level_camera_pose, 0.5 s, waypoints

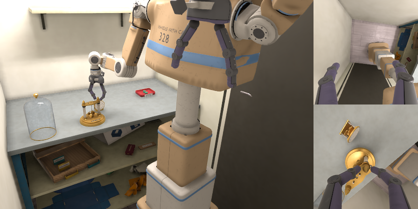R -328 567 1272, 0 100 0, 95 -1 -31, 23, tips 0 -20 146, 0 19 146. L 96 138 465, 0 100 0, -65 0 76, 126, tips 0 75 146, 0 -74 147. Base. Camera 1507, 2 43 90, 100 -4 0
R418642568500600500595499469023t500500500i500500500 L524535366500600500435500576126t500500500i500500500 B500500500

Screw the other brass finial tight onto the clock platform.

R418642568501600500596499472013t500506500i500496500
